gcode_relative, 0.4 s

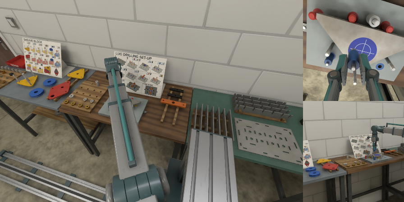R 397 -515 135, 0 -1 -100, -95 -30 0, 19. Base. Camera -21 93 786, 20 -67 -72, -96 -29 0

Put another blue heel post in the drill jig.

G91 G1 X-71.6 Y46.0 Z-28.2 A-0.3 B0.2 C3.4 S9.9
